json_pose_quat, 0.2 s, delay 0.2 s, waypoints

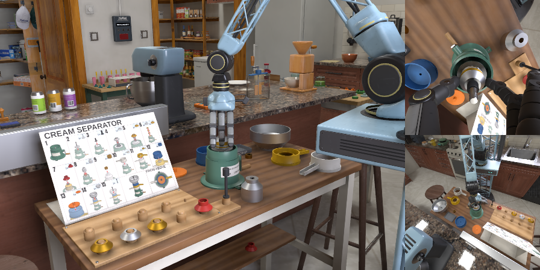R 609 100 164, -3 3 -100, -64 77 4, 54, tips 0 -40 176, 30 118 163, 0 38 178, -30 113 166. Base. Camera -263 1158 573, 65 -71 -28, -74 -67 -3
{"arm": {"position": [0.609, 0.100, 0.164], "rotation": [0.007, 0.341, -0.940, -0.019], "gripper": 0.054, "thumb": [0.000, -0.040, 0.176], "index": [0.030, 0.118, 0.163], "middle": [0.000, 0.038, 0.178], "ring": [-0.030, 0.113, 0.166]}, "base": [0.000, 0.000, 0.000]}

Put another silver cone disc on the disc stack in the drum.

{"arm": {"position": [0.608, 0.100, 0.155], "rotation": [0.001, 0.337, -0.941, -0.016], "gripper": 0.056, "thumb": [0.000, -0.041, 0.176], "index": [0.030, 0.120, 0.161], "middle": [0.000, 0.039, 0.178], "ring": [-0.030, 0.114, 0.166]}}
